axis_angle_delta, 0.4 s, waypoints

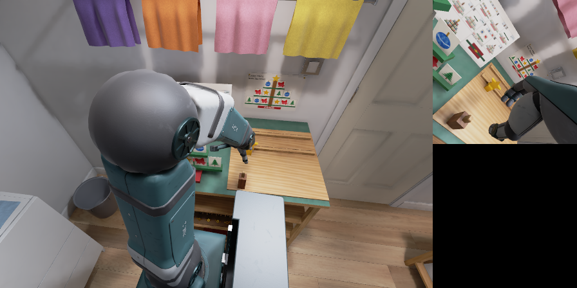R -73 -405 1074, -23 0 -97, -2 -100 0, 50, tips 15 15 124, 21 80 125, 4 79 125. Base. Head -80 47. Camera -46 95 1650, 12 -67 -73, -98 -17 0

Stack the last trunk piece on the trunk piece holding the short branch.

position: 0.1 0.2 -15.4; rotation: 0.26 -0.77 -0.58 0.8; gripper: 5.0; thumb: 0.0 -0.1 0.0; index: 0.0 0.1 0.0; middle: 0.0 0.0 0.0
base: 0.0 0.0 0.0
